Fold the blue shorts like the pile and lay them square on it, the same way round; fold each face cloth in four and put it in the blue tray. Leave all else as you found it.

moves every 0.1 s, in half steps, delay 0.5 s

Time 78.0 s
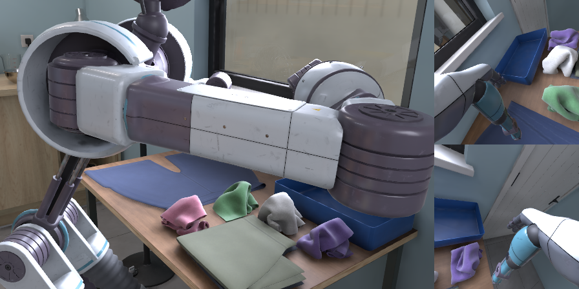C518 R587591481501600500600499491119t521486652i530630654m506630655e555540367 L535616593500600500400500508119t521513652i530370654m506370654e403595616

hold
B497501503
B491503512
B481505525
B471507538
B462509549
B455510558
B449511566
B444512572
B440513577
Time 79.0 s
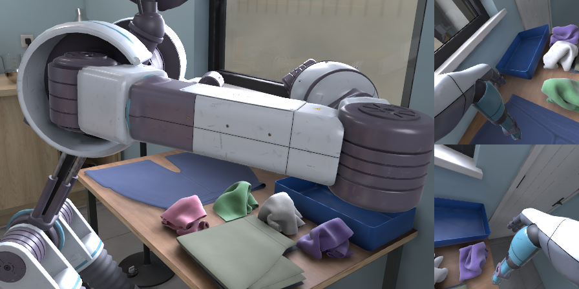C518 R583592489500600501600500496119t521486652i530630654m506630655e555540372 L526617599499600501400499504119t521513652i530370654m506370654e395595617

B439513580
B439513580
B440512577
B443512573
B448511568
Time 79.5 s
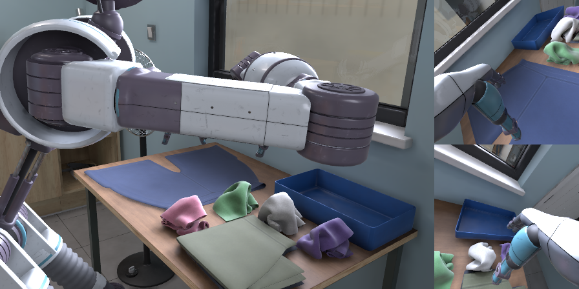C518 R550592530500600500598500519119t521486652i530630654m506630655e552540407 L469617623500600500402500480119t521513652i530370654m506370654e342595610

B454510560
B462509550
B470507539
B479505527
B489503515
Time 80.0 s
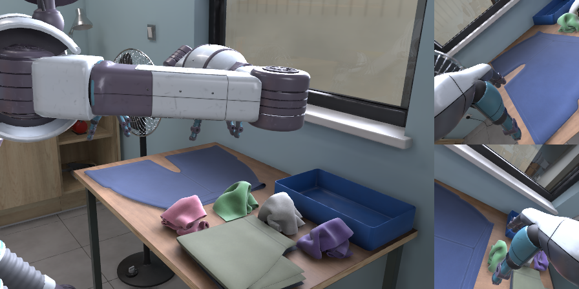C518 R500591566501600500589499546119t521486652i530630654m506630655e536540449 L396616633500600500411500454119t521513652i530370654m506370654e277595585

hold
hold
hold
hold
hold
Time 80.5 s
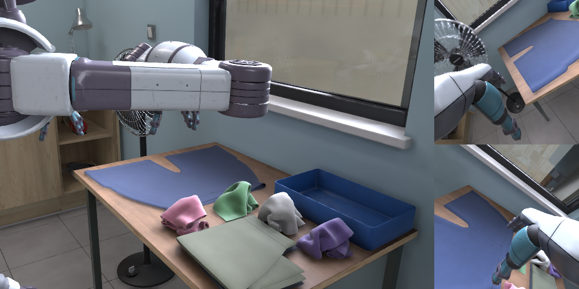C518 R469591579501600500581499559119t521486652i530630654m506630655e521540472 L356616630501600500419501441119t521514652i530370654m506370654e242595561

R504502500t500501501i500499501m500498500 L517500502t500499500i500501500m500502500 B500500500
R516510505t500505501i500495501m500495500 L540502505500498500500t500495501i500505501m500505500
R527516508t500508501i500492501m500492500 L563502510t500492501i500508501m500508500
R533518509t500510501i500492500m500490500 L579502513500496500500t500490501i500509501m500510500
R534520508t500511500i500496498m500490500 L591502515500496500500t500490500i500509500m500510500
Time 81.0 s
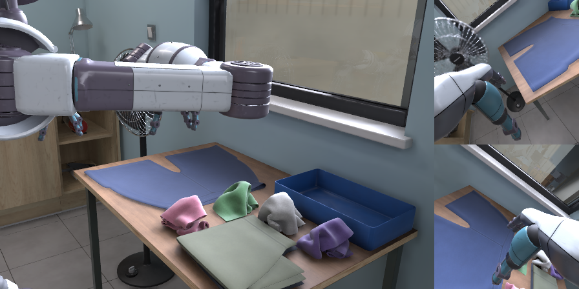C518 R470591580500600500581499559119t521486652i530630654m506630655e520540473 L357616630500600500419500441119t521514652i530370654m506370654e241595561

R537522509t500508500i500497498m500489500 L597504516500496500500t500490500i500510500m500511500
R540524510i500496499m500489500e504506482 L600506519500496500500t500490500i500510500m500511500
R543524510t500502499i500493500m500489500 L601506521501496497500t500490500i500510500m500511500
R542522509t500506500i500490500m500490500 L597506521501496497500t500489500i500510500m500510500
R539522508t500509500i500490500m500490500 L590504520501496497500t500489500i500510500m500510500
